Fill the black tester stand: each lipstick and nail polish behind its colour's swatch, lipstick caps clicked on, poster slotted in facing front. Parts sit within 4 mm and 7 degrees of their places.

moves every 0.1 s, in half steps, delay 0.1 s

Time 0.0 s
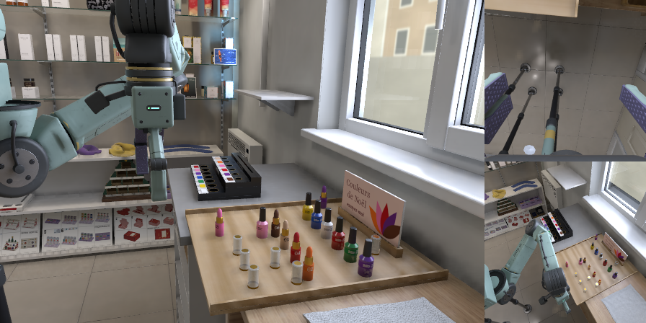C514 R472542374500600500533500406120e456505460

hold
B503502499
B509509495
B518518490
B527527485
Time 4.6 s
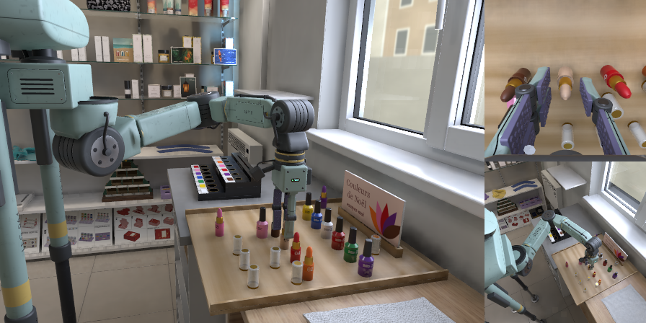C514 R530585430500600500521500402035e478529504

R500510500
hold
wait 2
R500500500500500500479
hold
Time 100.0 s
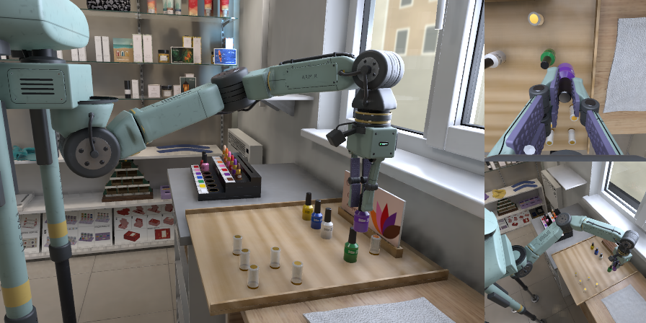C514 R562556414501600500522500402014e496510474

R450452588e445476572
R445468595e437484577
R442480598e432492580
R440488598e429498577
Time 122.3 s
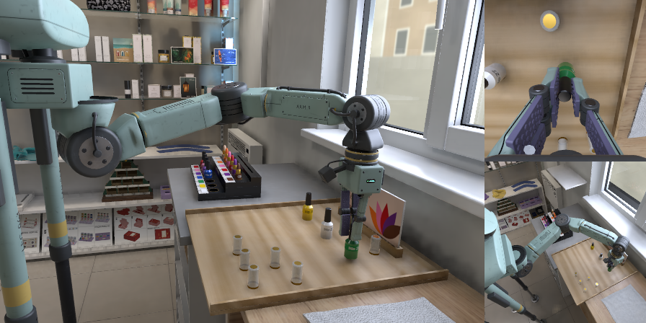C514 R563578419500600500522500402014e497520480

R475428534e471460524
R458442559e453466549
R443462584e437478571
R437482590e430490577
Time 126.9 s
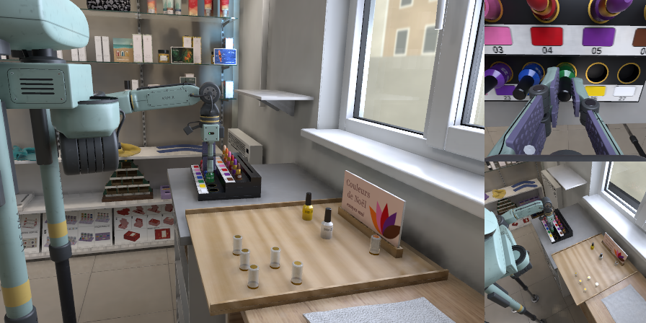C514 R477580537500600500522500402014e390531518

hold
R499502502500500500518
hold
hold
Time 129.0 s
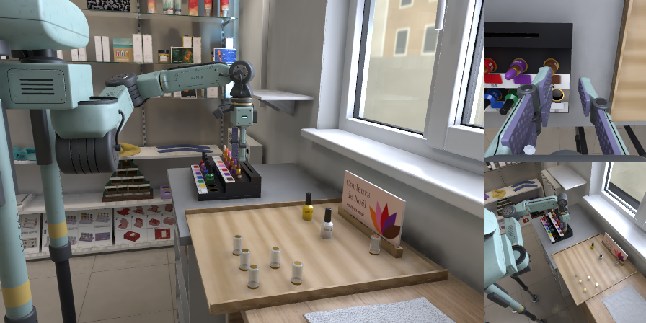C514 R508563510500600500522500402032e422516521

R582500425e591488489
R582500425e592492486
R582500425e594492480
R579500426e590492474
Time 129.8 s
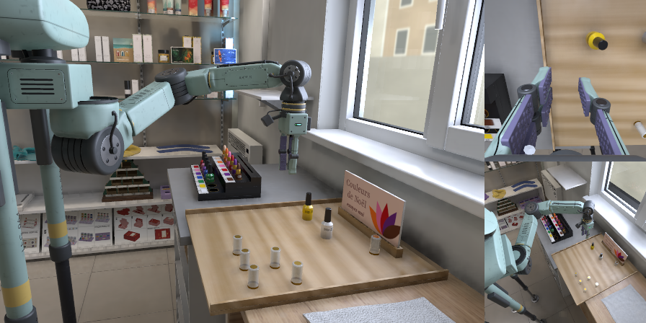C514 R541563479499600500522500402032e460513511

R546534459
R524538479
R509530493
R500516500
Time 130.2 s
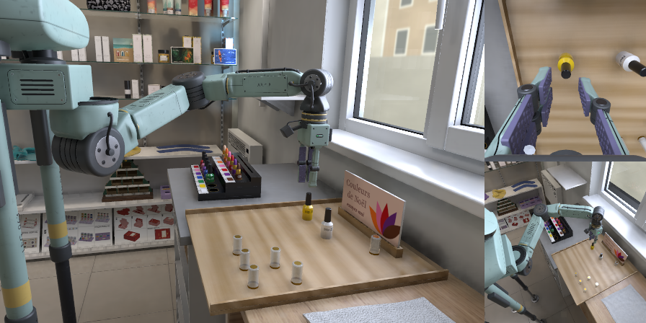C514 R550570472499600500522500402032e467516508

hold
hold
R500500500
R500502500500502500503
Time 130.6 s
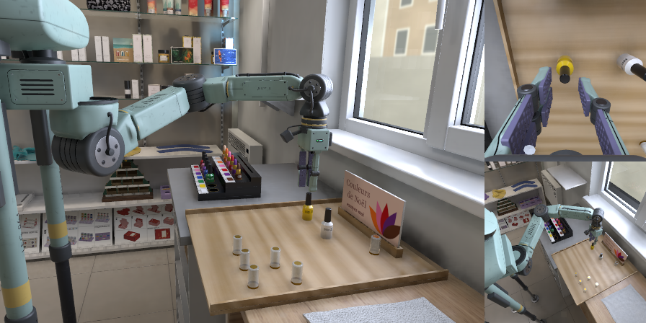C514 R550571472500600500522500402032e467517508

R500516500
R501530503
R501540503
R500542500e501514504
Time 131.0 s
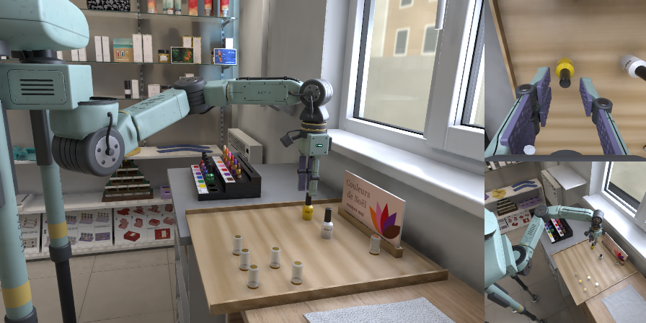C514 R550576472500600500521500402035e467520509

R500536500
R500522500
R500512500
hold
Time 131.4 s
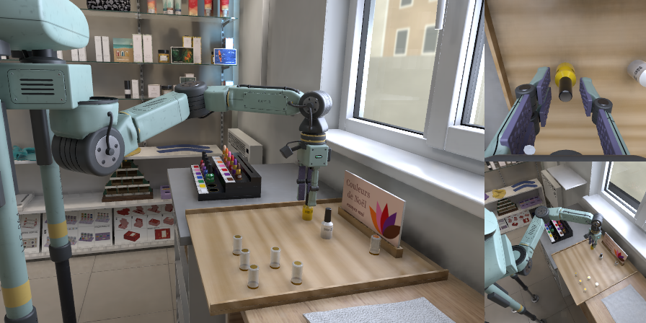C514 R550582472500600500521500402035e467522509

hold
hold
R500500500500500500474
hold
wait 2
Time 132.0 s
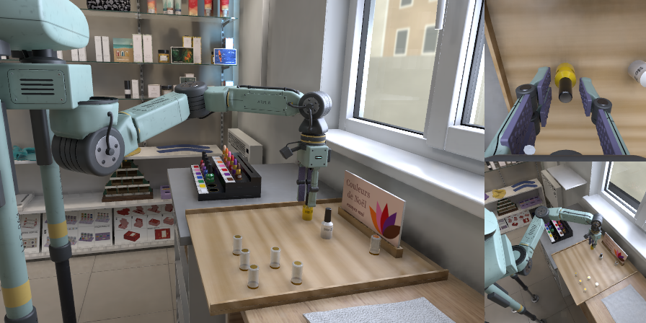C514 R550582472500600500521500402028e467522509

hold
hold
hold
hold
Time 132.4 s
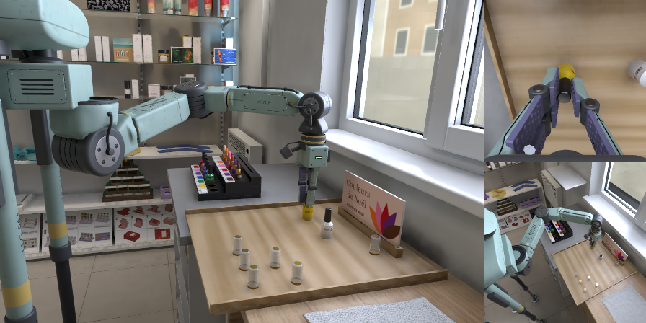C514 R550582472500600500521500402014e467522509

R500490500
R500476500
R497452503
R491430507e489464496
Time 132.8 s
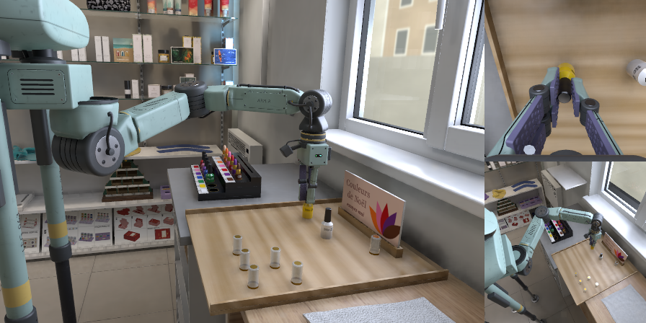C514 R550578472500600500521500402014e467520509

R476420519e471458503
R456422535e453462513
R435434551e432472525
R424452560e417480530
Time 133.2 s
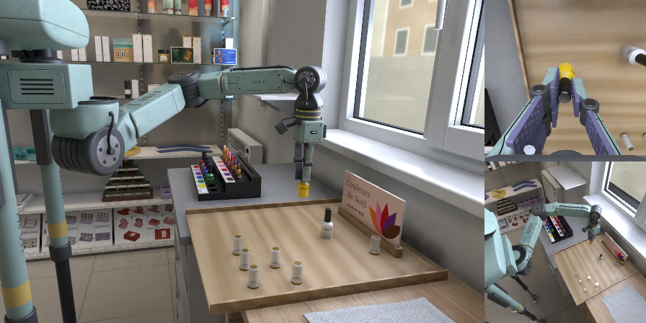C514 R543563477501600500521500402014e458512511

R415468566e408488531
R412478569e405496530
R412484571e404502526
R412484571e404504519
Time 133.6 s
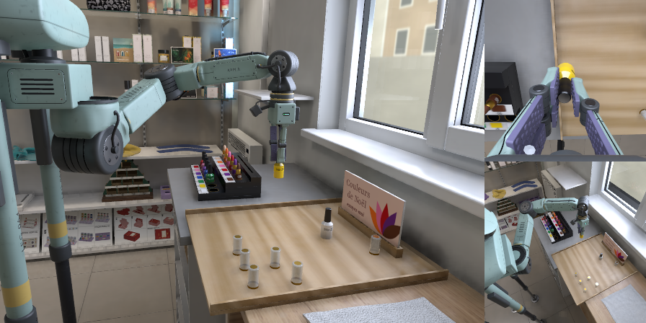C514 R526556490501600500521500402014e438511517

R412486571e406506514
R412486571e407508510
R414492570e409510506
R412498569
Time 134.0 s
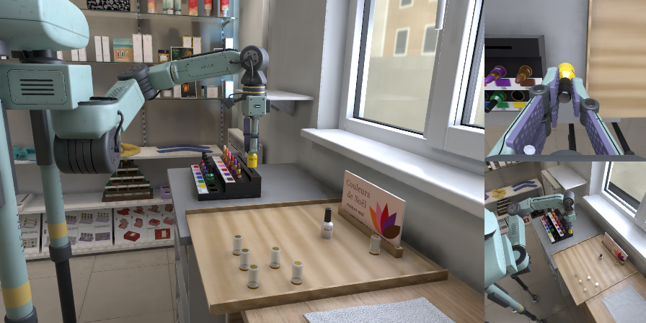C514 R508553504501600500521500402014e418512519

R412508569
R417518568e413520493
R422538564e413502482
R432558555e426506482
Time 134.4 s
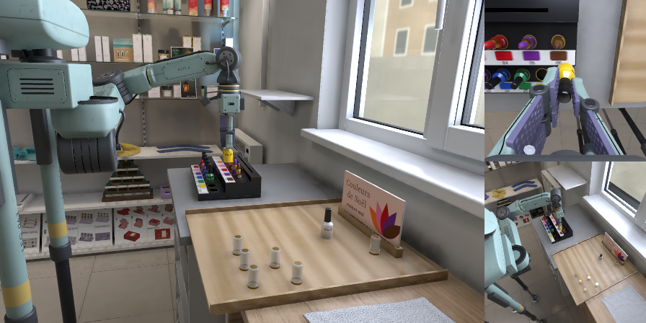C514 R490555518501600500521500402014e399516518

R450570540e444526491
R471572522e468536500
R486562510
R497546503
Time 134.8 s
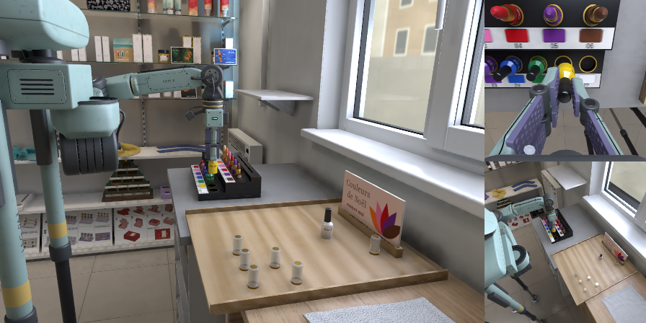C514 R480570525500600500521500402014e391522517

R499528502
R500512500
hold
hold
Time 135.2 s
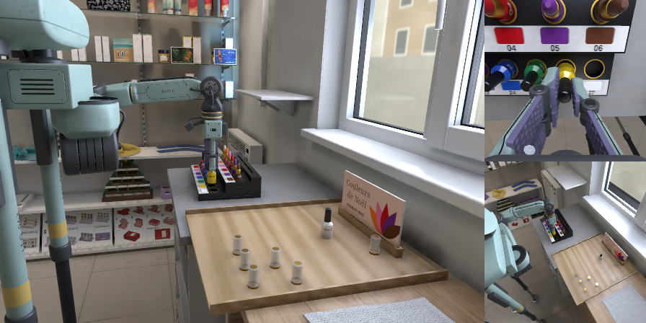C514 R480575526500600500521500402014e391524517

hold
R500502500
R498506499
R498510499
R500510500
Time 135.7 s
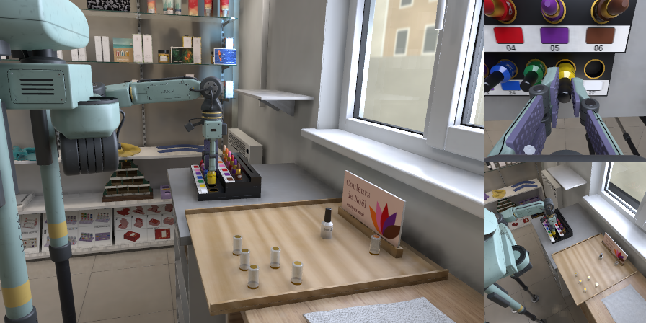C514 R480575525500600500521500402014e390525517

R500510500
R500510500
R500510500
R500510500
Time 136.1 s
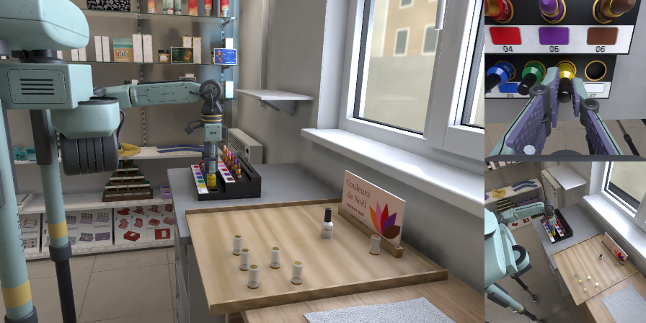C514 R480578526500600500521500402014e390526517

R500510500
R500508500
R500508500
R500508500
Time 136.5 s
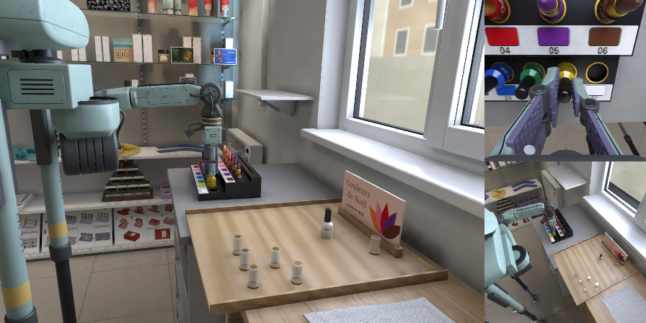C514 R480580526500600500521500402014e390527517

R500506500
hold
hold
R500502500500500500518
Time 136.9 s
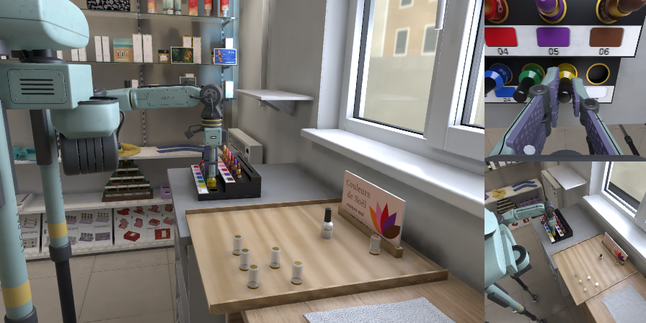C514 R480581526500600500521500402014e390528517

hold
hold
hold
hold
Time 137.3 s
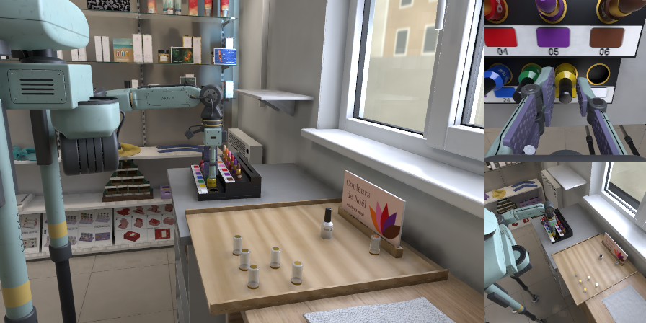C514 R480581526500600500521500402032e390528517

hold
R500490500e499488497
R500474500e501478496
R501452496
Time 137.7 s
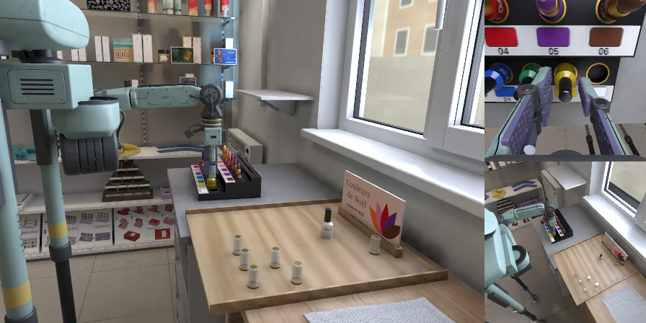C514 R480579526500600500521500402032e390526517

R507430492
R523428476
R547444451e547460504
R568464428e567462509
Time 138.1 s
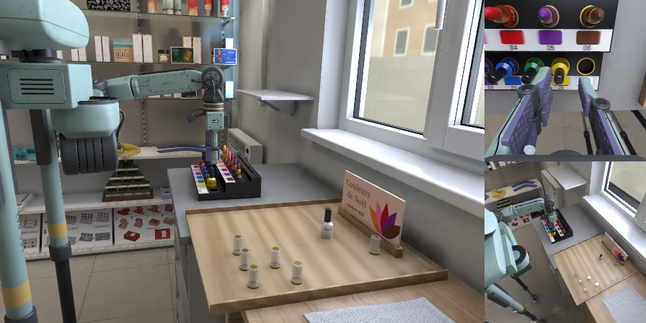C514 R483566522500600500521500402032e393521517

R575484420e577470510
R578494417e581478509
R575500418e585480504
R578500417
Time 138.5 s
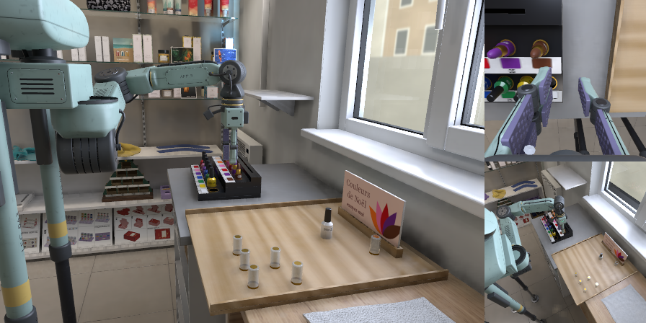C514 R501563504500600500521500402032e412513519

R576500416
R577500415
R575500418e592482486
R578500417e595480478
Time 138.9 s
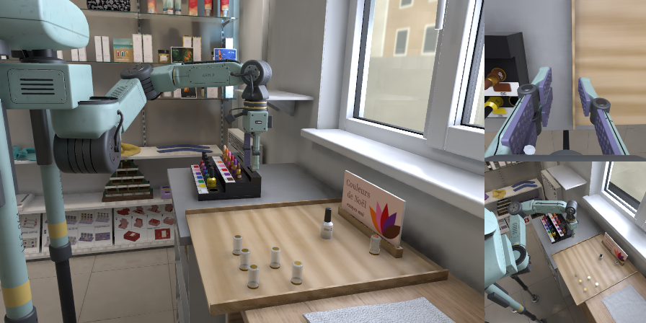C514 R517563487499600500521500402032e433510518

R575500420e598504479
R577498419e605524479
R578500417
R578500417
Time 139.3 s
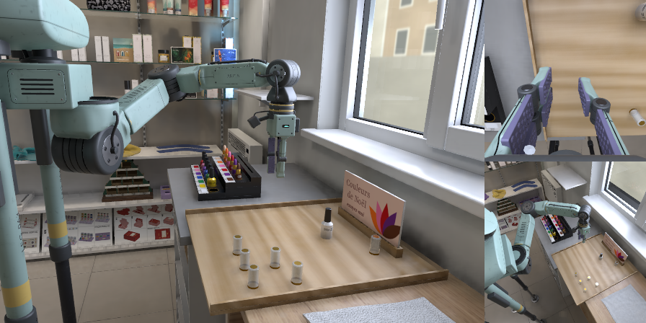C514 R531563472499600500521500402032e448511515

R575500418
R575500418e588494444
R575504420
R568514428
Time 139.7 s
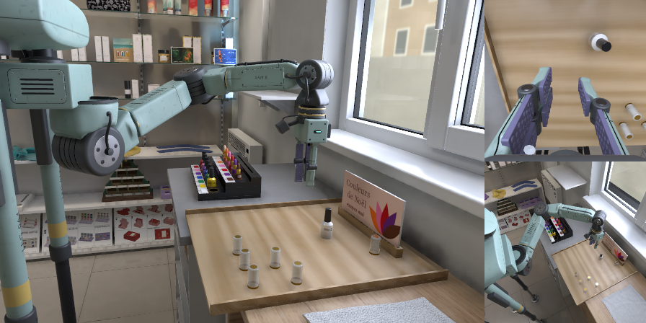C514 R547563456499600500521500402032e469511505

R553530445
R533538467
R516536484
R505524498e502504501
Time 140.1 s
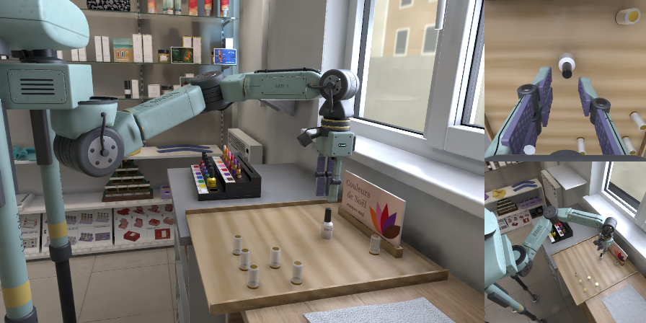C514 R557570445499600500521500402032e482515496

Re497498501
hold
hold
R500500500
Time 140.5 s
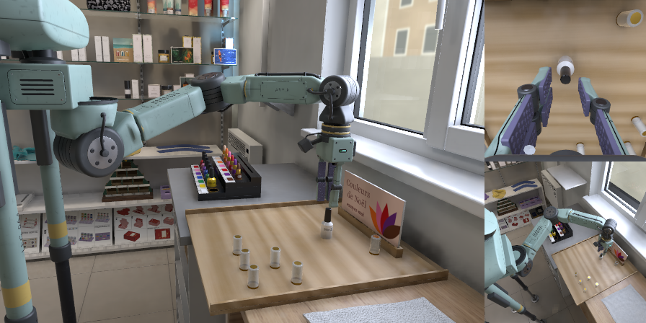C514 R557571445500600500521500402032e482515496

R500508500500500500503
R500522500
R500536500
R498542499
R500538500
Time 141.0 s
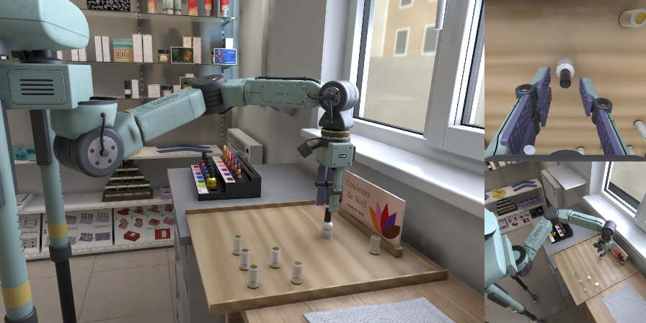C514 R557576445500600500521500402035e482518497

R500530500
R500516500
R500508500
R500502500
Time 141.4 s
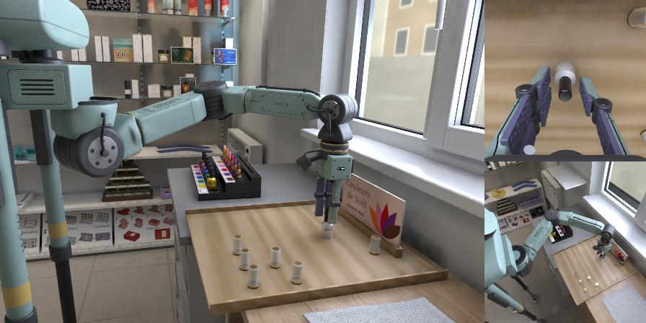C514 R557581445500600500521500402035e483521497

hold
hold
R500498500500500500475
hold
R500500500
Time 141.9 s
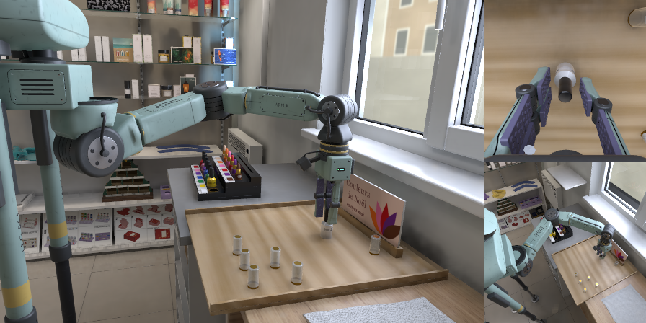C514 R557581445500600500521500402031e483521497

hold
hold
hold
hold
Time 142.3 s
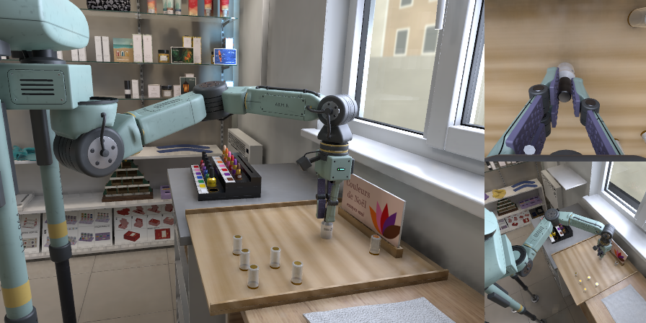C514 R557581445500600500521500402014e483521497

R500500500500500500495
R500492500
R500476500e497480497
R494452506
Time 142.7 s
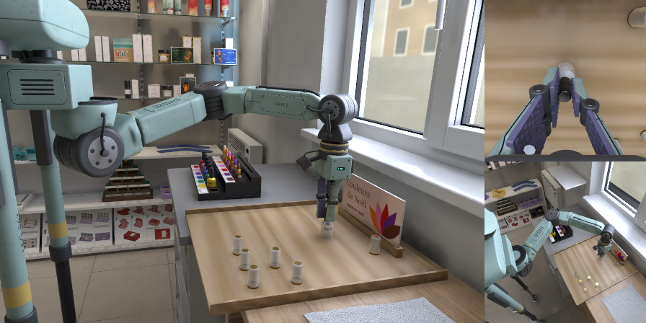C514 R557581445500600500521500402014e483521497

R481432517
R462434535
R439454559e434474545
R424474573e414482557
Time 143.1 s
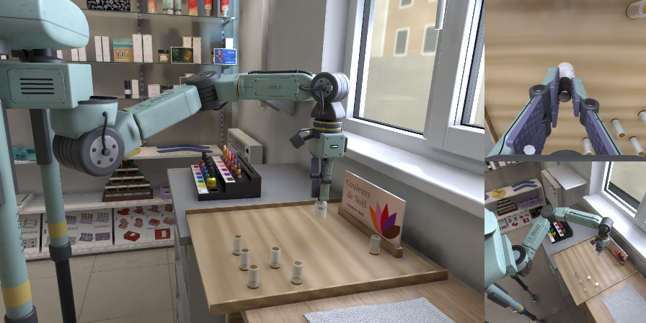C514 R549567452501600500521500402014e474513502

R417484579e408490557
R417486579e405498554
R417488581e401498548
R417490579e401500540
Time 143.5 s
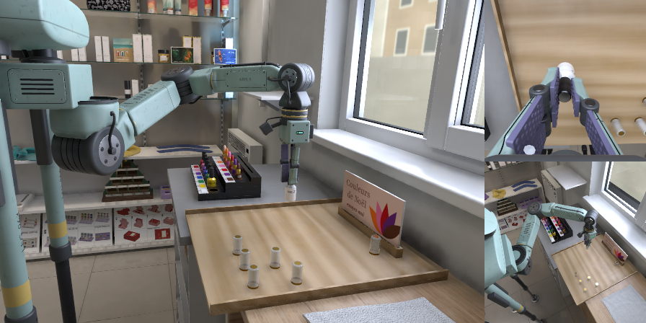C514 R532564468501600500521500402014e453512513

R417490579e399504534
R417488579e396508529
R417488581e397510523
R417490581e395510516
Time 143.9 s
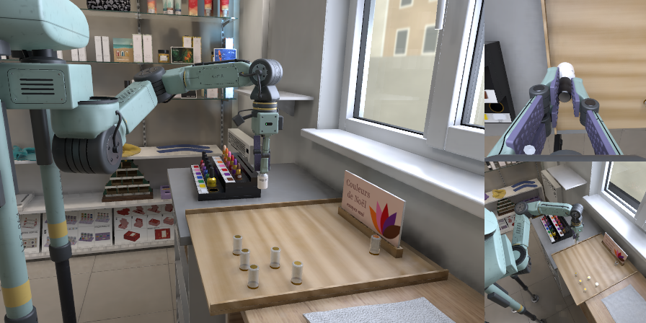C514 R514562484501600500521500402014e432513519

R417490579
R417492579
R417494579
R417506581e405522494
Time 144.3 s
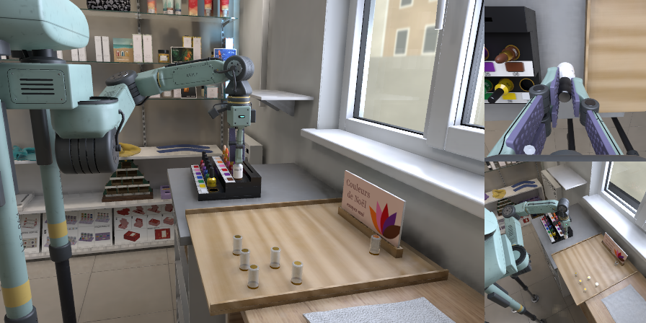C514 R497560500500600500521500402013e410518520

R422522577e408522489
R436542562e419504482
R456558542e440504485
R478558522e468510493
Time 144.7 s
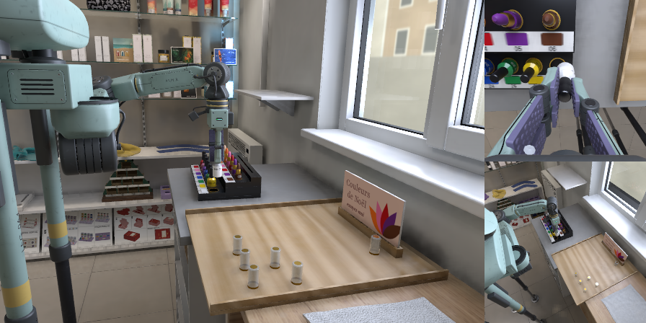C514 R483568513500600500521500402014e394520517

R493548508
R499528502
R500512500
hold
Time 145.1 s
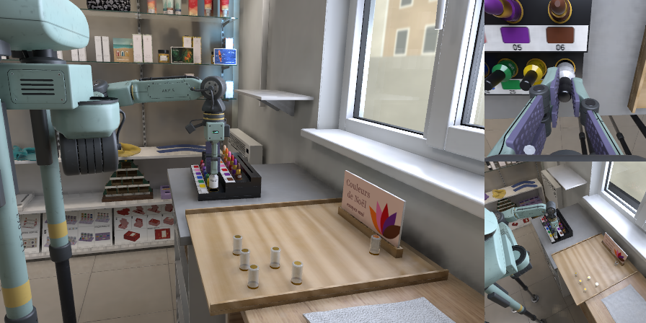C514 R482575514500600500521500402014e393523517

hold
R500502500
R498506499
R498510499
R500510500
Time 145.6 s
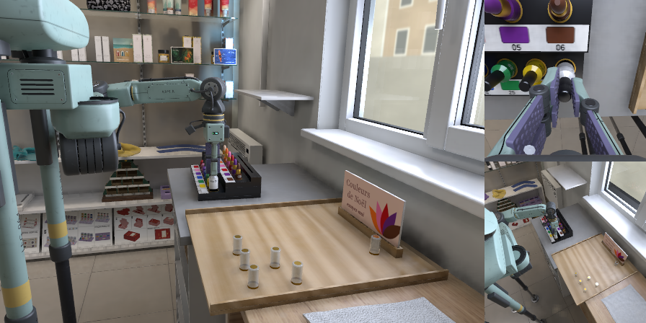C514 R482576514500600500521500402014e392524517

R500510500
R501510498
R500510500
R500510500
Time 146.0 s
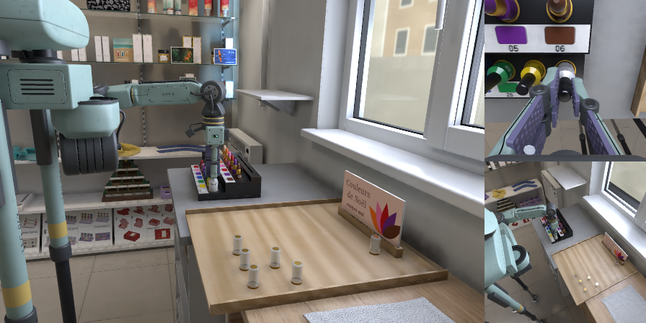C514 R482578514500600500521500402014e392525518

R500510500
R500510500
R500508500
R500506500
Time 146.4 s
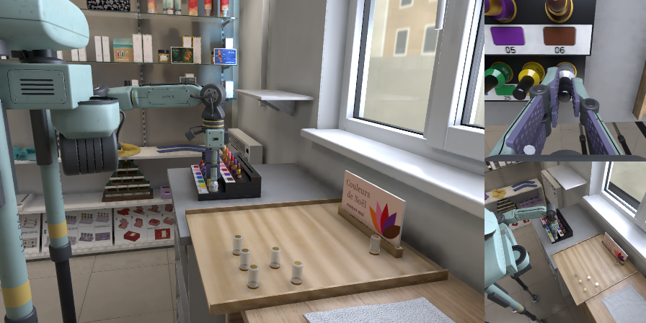C514 R482580514500600500521500402014e392526518

R500506500
hold
R500502500
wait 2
R500502500500500500521
hold
